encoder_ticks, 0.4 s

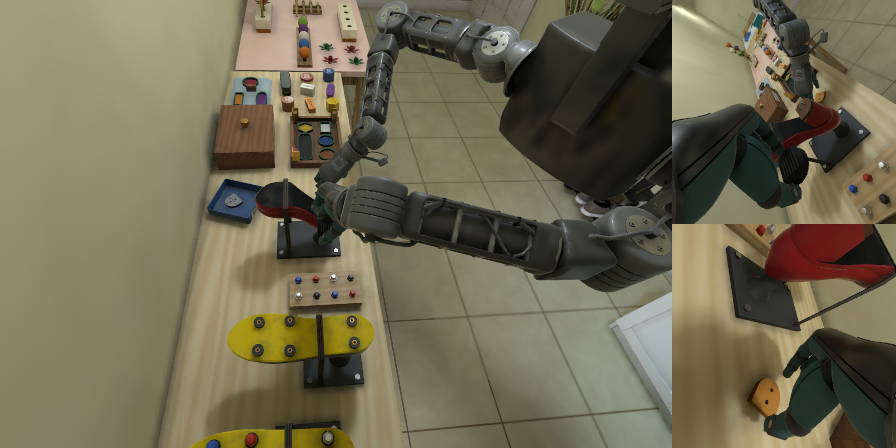R joints 45 83 -79 126 18 -54 51, 444 -385 34, 9 -37 -92, 97 23 0, 35, tips 15 12 124, 15 81 125, 6 44 74, -10 41 66. L joints 91 2 -82 46 118 -68 -88, 638 -118 273, 34 -20 -92, 50 87 0, 23, tips 15 -20 124, 15 -72 126, 6 -45 62, -11 -43 55. Torso joints 379. Base. Camera 863 200 804, -38 -47 -80, -82 56 6
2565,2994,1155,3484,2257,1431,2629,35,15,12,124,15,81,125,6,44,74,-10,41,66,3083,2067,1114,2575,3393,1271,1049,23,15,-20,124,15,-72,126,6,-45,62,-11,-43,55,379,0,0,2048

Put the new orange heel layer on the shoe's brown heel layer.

2542,2972,1144,3456,2217,1444,2654,34,15,13,124,15,80,125,6,43,74,-10,41,66,3083,2068,1114,2577,3393,1271,1050,8,16,-34,122,17,-59,123,6,-45,63,-11,-43,56,379,0,0,2048
